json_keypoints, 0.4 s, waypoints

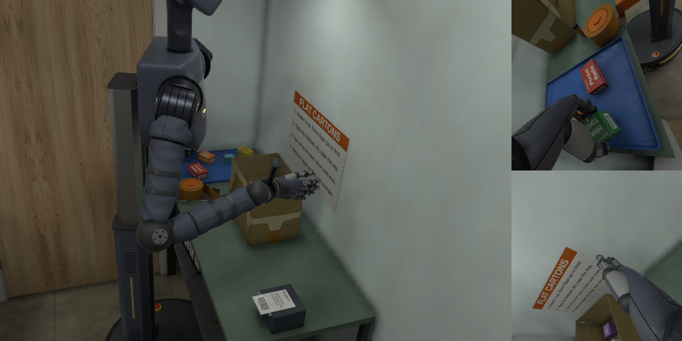R 410 -48 383, 3 100 -4, 95 -4 -32, 30, tips 56 104 74, 27 143 97, 4 154 102, -18 145 98, -40 125 83. L -2 652 68, -7 36 -93, -68 66 31, 46, tips 16 -17 124, 21 -79 125, 4 -77 125, -13 -74 121, -28 -73 109. Base. Camera 224 -1395 1153, 5 87 -50, 100 -1 8
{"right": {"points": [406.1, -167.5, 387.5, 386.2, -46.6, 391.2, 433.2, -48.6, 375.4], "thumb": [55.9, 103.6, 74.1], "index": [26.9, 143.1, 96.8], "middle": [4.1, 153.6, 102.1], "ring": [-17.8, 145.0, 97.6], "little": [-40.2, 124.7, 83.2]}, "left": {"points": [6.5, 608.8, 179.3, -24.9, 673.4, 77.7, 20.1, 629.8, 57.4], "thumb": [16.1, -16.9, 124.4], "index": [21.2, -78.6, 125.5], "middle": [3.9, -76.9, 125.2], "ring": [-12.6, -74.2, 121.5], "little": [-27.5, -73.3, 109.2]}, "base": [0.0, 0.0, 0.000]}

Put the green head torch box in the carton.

{"right": {"points": [406.2, -167.8, 387.5, 386.2, -47.0, 391.1, 433.3, -48.9, 375.3], "thumb": [56.5, 104.0, 74.4], "index": [27.0, 143.0, 96.8], "middle": [3.9, 153.6, 102.1], "ring": [-17.8, 144.9, 97.6], "little": [-40.2, 124.9, 83.2]}, "left": {"points": [6.3, 608.4, 215.3, -20.0, 668.0, 111.3, 15.0, 634.2, 95.6], "thumb": [15.8, -30.3, 122.4], "index": [21.2, -70.0, 124.5], "middle": [4.0, -71.2, 124.1], "ring": [-12.4, -71.9, 120.8], "little": [-27.5, -73.1, 109.2]}}
